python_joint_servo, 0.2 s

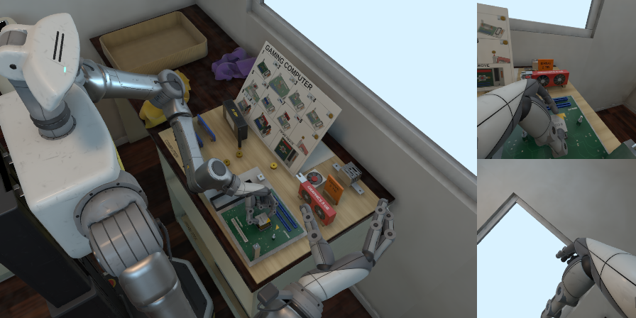R joints 3 38 65 129 -90 67 -112, 394 -428 588, 62 78 6, 76 -62 20, 104, tips 9 -10 133, 25 112 135, 7 113 135, -11 113 131. L joints 50 24 -99 106 -11 -57 140, 467 -157 63, -3 -64 -77, -100 4 0, 21, tips 14 -19 123, 19 -65 124, 7 -48 68, -11 -46 60. Torso joints 815. Base. Camera 81 -602 1133, 33 51 -79, 84 -54 0
right.servo_j([0.050, 0.658, 1.142, 2.259, -1.573, 1.172, -1.954])
right.gripper.move(0.104)
right.move_thumb(0.009, -0.010, 0.133)
right.move_index(0.025, 0.112, 0.135)
right.move_middle(0.007, 0.113, 0.135)
right.move_ring(-0.011, 0.113, 0.131)
left.servo_j([0.881, 0.415, -1.721, 1.852, -0.189, -0.987, 2.447])
left.gripper.move(0.021)
left.move_thumb(0.014, -0.019, 0.123)
left.move_index(0.019, -0.065, 0.124)
left.move_middle(0.007, -0.048, 0.068)
left.move_ring(-0.011, -0.046, 0.060)
torso.move(0.815)
base.move(0.000, 0.000, 0.000)

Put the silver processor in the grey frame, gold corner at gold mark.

right.servo_j([0.050, 0.657, 1.142, 2.258, -1.573, 1.172, -1.955])
left.servo_j([0.854, 0.405, -1.718, 1.813, -0.217, -0.965, 2.452])
left.gripper.move(0.006)
left.move_thumb(0.014, -0.030, 0.121)
left.move_index(0.020, -0.055, 0.119)
left.move_middle(0.007, -0.048, 0.069)
left.move_ring(-0.011, -0.046, 0.061)
